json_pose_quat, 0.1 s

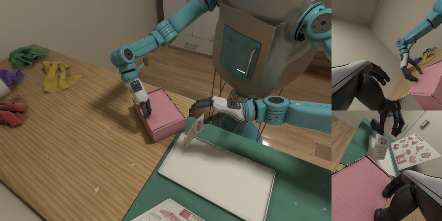R 588 -17 89, 0 0 -100, 7 100 0, 38, tips 15 19 124, 21 71 125, 5 73 126. L 465 179 166, 58 -42 -70, -57 41 -72, 51, tips 15 -13 124, 22 -78 125, 5 -79 125. Base. Camera 736 494 664, -28 -60 -75, -87 49 -6
{"right": {"position": [0.588, -0.017, 0.089], "rotation": [0.001, 0.033, 0.999, 0.000], "gripper": 0.038, "thumb": [0.015, 0.019, 0.124], "index": [0.021, 0.071, 0.125], "middle": [0.005, 0.073, 0.126]}, "left": {"position": [0.465, 0.179, 0.166], "rotation": [0.175, -0.419, 0.821, -0.346], "gripper": 0.051, "thumb": [0.015, -0.013, 0.124], "index": [0.022, -0.078, 0.125], "middle": [0.005, -0.079, 0.125]}, "base": [0.000, 0.000, 0.000]}

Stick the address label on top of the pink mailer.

{"right": {"position": [0.585, -0.041, 0.117], "rotation": [0.000, 0.042, 0.999, 0.022], "gripper": 0.024, "thumb": [0.016, 0.030, 0.123], "index": [0.021, 0.065, 0.124], "middle": [0.004, 0.070, 0.124]}, "left": {"position": [0.467, 0.173, 0.190], "rotation": [0.188, -0.435, 0.799, -0.371], "gripper": 0.046, "thumb": [0.015, -0.013, 0.125], "index": [0.022, -0.074, 0.125], "middle": [0.005, -0.075, 0.125]}}
